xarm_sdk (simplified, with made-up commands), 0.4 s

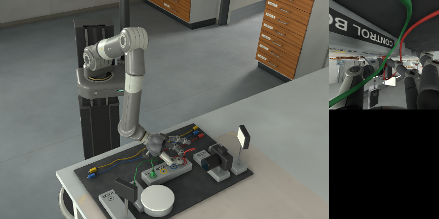R 544 306 71, 35 80 -49, -91 42 3, 6, tips 0 -13 174, 30 94 176, 0 16 177, -30 95 177. Base. Camera 1839 -153 1285, -79 23 -57, 25 97 4
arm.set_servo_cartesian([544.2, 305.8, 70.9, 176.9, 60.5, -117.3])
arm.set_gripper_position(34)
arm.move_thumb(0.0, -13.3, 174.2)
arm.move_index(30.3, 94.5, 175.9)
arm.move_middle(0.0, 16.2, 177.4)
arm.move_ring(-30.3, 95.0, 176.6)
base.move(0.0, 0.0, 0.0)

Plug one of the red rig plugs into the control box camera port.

arm.set_servo_cartesian([543.3, 305.2, 69.3, 176.7, 59.8, -117.7])
arm.set_gripper_position(3)
arm.move_thumb(0.0, 20.7, 152.9)
arm.move_index(30.3, 94.6, 175.8)
arm.move_middle(0.0, -37.2, 139.6)
arm.move_ring(-30.3, 94.0, 176.6)
